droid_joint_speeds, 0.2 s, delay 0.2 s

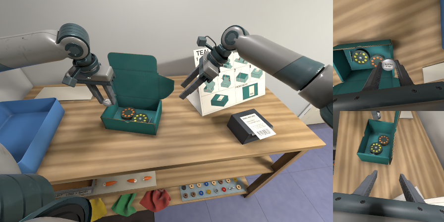R joints 88 6 -79 72 107 -73 139, 636 186 144, -14 54 -83, 97 26 0, 70. L joints 116 80 -107 130 87 -90 67, 465 455 125, 20 7 -98, -30 95 1, 41. Torso joints 580. Base. Head 24 44. Camera 130 49 530, 66 28 -70, 40 -92 1

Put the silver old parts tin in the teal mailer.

[0.00, 0.00, 0.00, 0.00, 0.00, 0.00, 0.00, 0.45, -0.44, -0.02, -0.18, 0.02, -0.51, 0.35, 0.13, 0.73, 0.000, 0.000, 0.000, 0.00, 0.00, 0.00]
